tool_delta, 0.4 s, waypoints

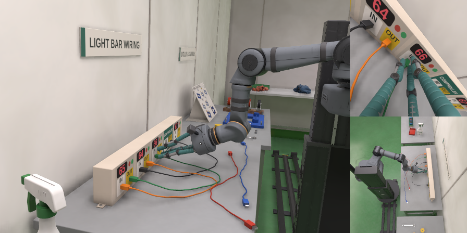R -34 387 1144, -88 40 25, -39 -91 12, 20. Base. Camera 442, 1 21 98, 100 -4 0

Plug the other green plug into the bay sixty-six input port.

R499506514500499499490 B500500500
